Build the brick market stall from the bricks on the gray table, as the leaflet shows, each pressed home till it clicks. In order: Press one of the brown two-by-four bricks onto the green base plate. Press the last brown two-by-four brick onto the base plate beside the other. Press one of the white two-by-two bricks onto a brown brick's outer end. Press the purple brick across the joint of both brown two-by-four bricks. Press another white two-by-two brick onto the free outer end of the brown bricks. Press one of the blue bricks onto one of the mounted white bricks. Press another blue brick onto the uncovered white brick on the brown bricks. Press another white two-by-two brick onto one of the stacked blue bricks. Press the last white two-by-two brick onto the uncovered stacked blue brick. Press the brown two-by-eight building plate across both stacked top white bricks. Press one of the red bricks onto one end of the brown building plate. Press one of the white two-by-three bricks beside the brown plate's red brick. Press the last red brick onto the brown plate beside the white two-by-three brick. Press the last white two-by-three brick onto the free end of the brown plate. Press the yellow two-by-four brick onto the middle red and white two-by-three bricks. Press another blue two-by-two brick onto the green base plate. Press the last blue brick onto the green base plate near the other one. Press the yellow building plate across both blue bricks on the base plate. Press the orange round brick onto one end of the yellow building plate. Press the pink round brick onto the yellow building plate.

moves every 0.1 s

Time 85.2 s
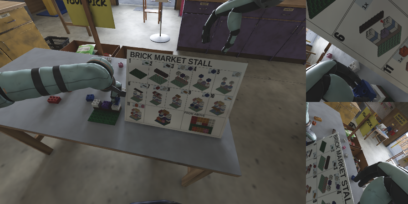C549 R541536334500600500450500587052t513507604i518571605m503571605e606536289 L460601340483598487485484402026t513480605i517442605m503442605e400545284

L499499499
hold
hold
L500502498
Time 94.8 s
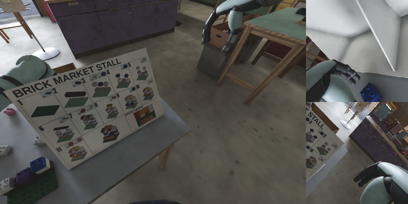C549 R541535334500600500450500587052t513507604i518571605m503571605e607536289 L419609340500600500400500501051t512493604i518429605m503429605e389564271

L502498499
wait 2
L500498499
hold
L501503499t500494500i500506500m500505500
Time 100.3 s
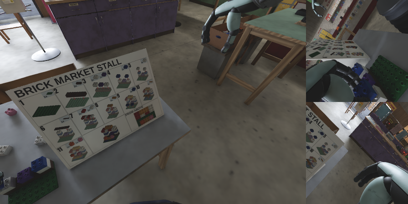C549 R541536335500600500450500587052t513507604i518571605m503571605e606536290 L391601260505597523419517444026t513480604i518442605m503442605e392592178

hold
Lt501474491m501511496
L500499499
L500502500
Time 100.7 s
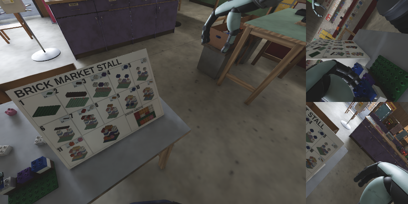C549 R541536335500600500450500587052t513507604i518571605m503571605e606536290 L391601260505597523419517444026t512480604i518442605m503442605e392592178

L500506500499501500500
L500505500
L500502500
L501500500
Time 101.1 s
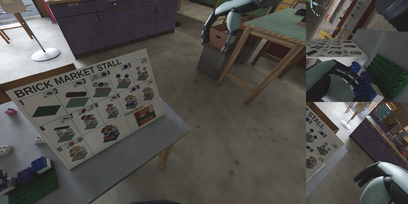C549 R541536335500600500450500587052t513507604i518571605m503571605e606536290 L391604260505597522418517445026t512480604i518442605m503442605e392593178

L501499501
L501498502
L501498502499500501500
L501499502494501502500
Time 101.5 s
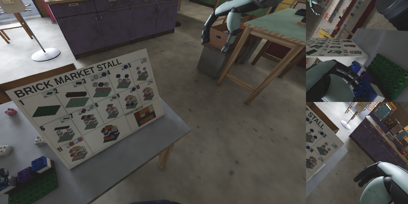C549 R541536335500600500450500587052t513507604i518571605m503571605e606536290 L391604261505598521418516444026t512480604i518442605m503442605e392593179

L501499503489501502500e481485510
L501500504487500502500
L502501504487500502500
L501502501492500502500
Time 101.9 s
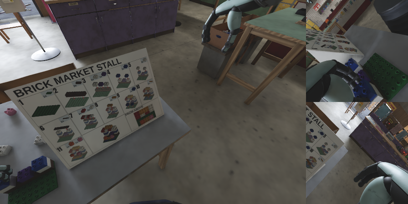C549 R541535335500600500450500587052t513507604i518571605m503571605e606536290 L391604262501600501418502444026t512480604i518442605m503442605e383585183

L501505499
L501507499500500500500
L500509499
hold
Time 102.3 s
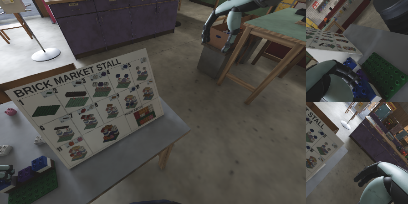C549 R541535335500600500450500587052t513507604i518571605m503571605e606536290 L391605263501600500418501443026t511481604i518443605m503443604e382584184

Lt504473491m501509498
hold
hold
L499501499t501486497i500508498m500505499
L500497499t499500500i500501500m499500500
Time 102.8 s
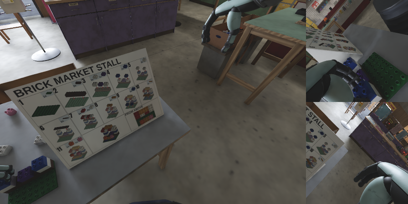C549 R541535335500600500450500587052t513507604i518571605m503571605e606536290 L391605263501600500418501443026t512481604i518443605m504442605e382584184

L500497498t499501500i500499500m500500499
Lt500501500i500499500m500499499
L500497499t500501500i500498500m500498500
L500494500t500502500i500498500m500497500
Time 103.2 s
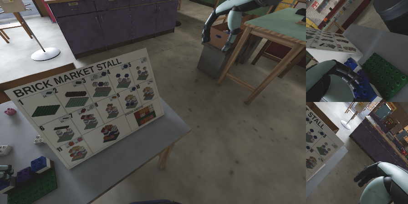C549 R541535334500600500450500587052t513507604i518571605m503571605e607536290 L391604262501600500418501443031t512484605i518441605m504441605e382583184

L499485504500498500500t500508499i500491500m500492500
L496476512500495500500t501509499i500489500m500489500e489490513
L489477528500489500500t501507500
L482482543500482500500
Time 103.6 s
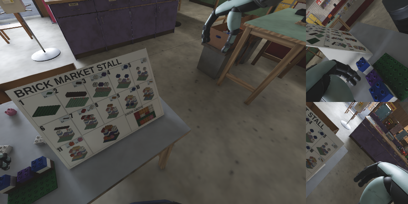C549 R541535335500600500450500587052t513507604i518571605m503571605e606536290 L388597269501600500423501436049t512492604i518431605m503430605e377579190

L479490551501479500500
L478495555501478501500e490498541
L477497555501477501500t500499500e492498542
L478498555501476501500e495498542
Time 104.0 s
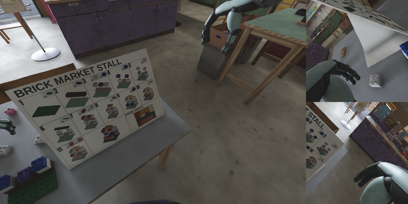C549 R541535335500600500450500587052t513507604i518571605m503571605e607536290 L378594293502600499448500415052t512493604i518429605m503429605e372576207

L478500555501477502500
L478500555502477502500
L478502555502477501500
L478503555501477501500e508501549
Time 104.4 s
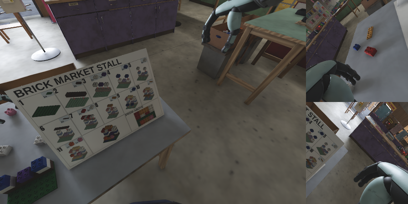C549 R541535334500600500450500587052t513507604i518571605m503571605e607536290 L368595318502600499481499402051t512493604i518429605m503429605e371573227

L478507554501477502500e513504551
L479511553502478502500e517503551
L483516545502481502500e520504545
L488521535501485502500
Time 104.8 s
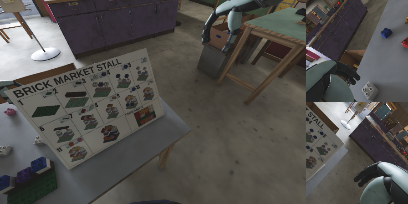C549 R541535334500600500450500587052t513507604i518571605m503571605e607536289 L358600338502600499509499400051t512493604i518429605m503429605e377574248

L493522521501491502500
L497520510501496502500
L499512503501498502500
hold
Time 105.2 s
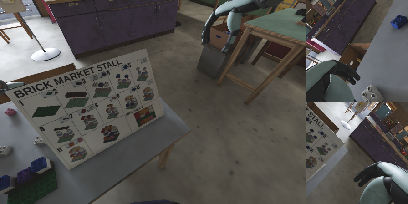C549 R541536334500600500450500587052t513507604i518571605m503571605e607536289 L355610347501600500522500402051t512493604i518429605m503429605e381576255

hold
hold
L502508499t500494500i500506500m500505500
L502516498
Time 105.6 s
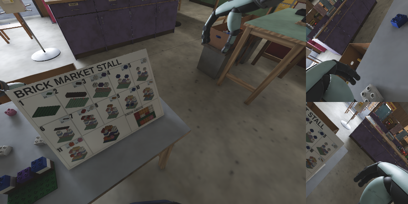C549 R541536334500600500450500587052t513507604i518571605m503571605e607536289 L355610347500600500522500402051t512492604i518430605m503429605e382577254

L501514498m500505500
L501508498t500496500i500505500m500504500
L501502499t500496500i500505500m500504500
L501499499t500496500m500504500
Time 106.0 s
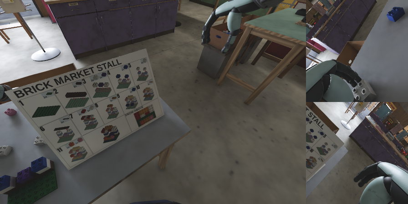C549 R541536334500600500450500587052t513507604i518571605m503571605e607536289 L355616346500600500522500402036t513485604i518438605m504436605e382579254

Lt500496500i500504500m500504500
Lt500496500i500504500m500504500
Lt500496500m500504500
Lt500501500i500499500m500504500
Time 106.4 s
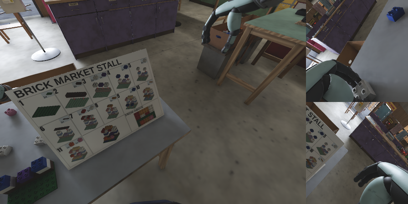C549 R541536334500600500450500587052t513507604i518571605m503571605e607536289 L355616346500600500522500402030t513483605i518441605m504440605e382579254

Lt500495499i500502500m500501500
Lt501484497i500509498m500503499
L501496499t502475493i499515496m500506498
L502485499t503473491i499517495m500508497
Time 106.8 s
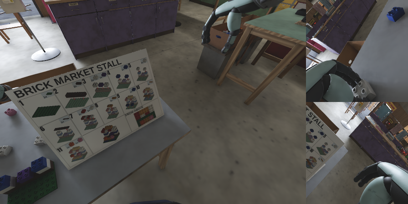C549 R541536334500600500450500587052t513507604i518571605m503571605e607536289 L355616346500600500522500402027t513480604i518441605m503441605e382579254

L504472498500502500500i499519494m500510496
L510461496501504500500t503474491
L516453494501506499500
L523451492501510498500
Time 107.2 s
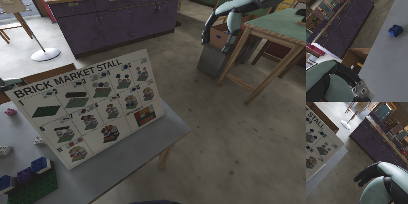C549 R541536334500600500450500587052t513507604i518571605m503571605e607536289 L359601345500600501516501401026t513480604i518442605m503441605e379574252

L530452490501513498500
L536456489501515498500
L540461488501518498500
L544466486501520497500
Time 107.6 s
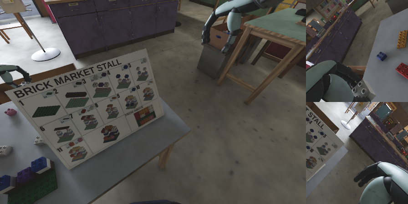C549 R541536334500600500450500587052t513507604i518571605m503571605e607536289 L374582341502600503493503400026t513480605i517442605m503442605e376568250

L547470485502520496500
L549477485501521496500
L547483486501521496500
L541489487501518497500e504504508
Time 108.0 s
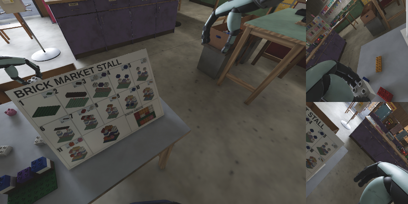C549 R541536334500600500450500587052t513507604i518571605m503571605e607536289 L393573336507600504467506406026t513480605i517442605m503442605e375566250

L533494490500515497500
L519497494
L507498497500503498500
L501499498500501499500
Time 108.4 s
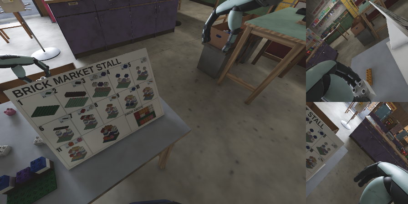C549 R541535334500600500450500587052t513507604i518571605m503571605e607536289 L404570333510599503451508413026t513480605i517442605m503442605e376567251

hold
hold
hold
L501498499 B498503502
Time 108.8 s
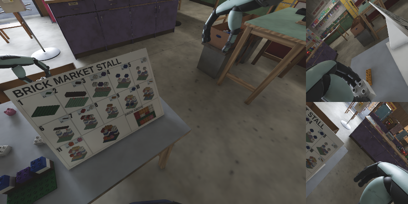C549 R541535334500600500450500587052t513507604i518571605m503571605e607536289 L404570333511599503451508413026t513480605i517442605m503442605e376567251

B492510509
B483520519
Lt502473490m501509497 B475530529
B468538536
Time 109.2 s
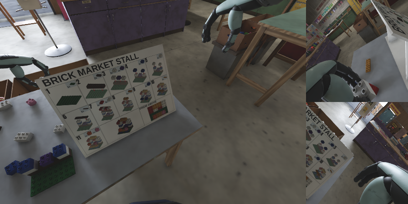C550 R541535333500600500450500587052t513507604i518571605m503571605e609535288 L404570332510599503451508413026t512480604i518442605m504441605e377566253

B464542541
B461545544
B462544543
B465541540
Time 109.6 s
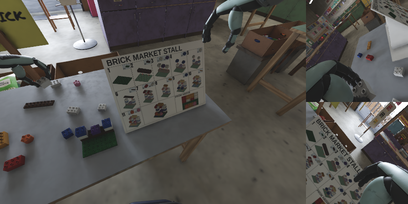C549 R541535334500600500450500587052t513507604i518571605m503571605e608536289 L405570333511599503451508413026t512480604i518442605m504441605e377567251

B470535535
B477527527
B485518517
B494508507
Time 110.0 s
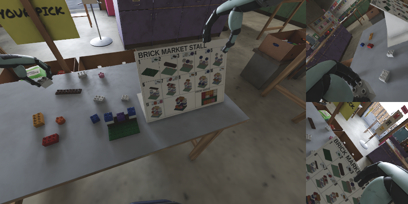C549 R542535335501600500450500587052t513507604i518571605m503571605e609536291 L405570334511599503451508413026t512480604i518442605m504441605e378567254

hold
hold
hold
hold
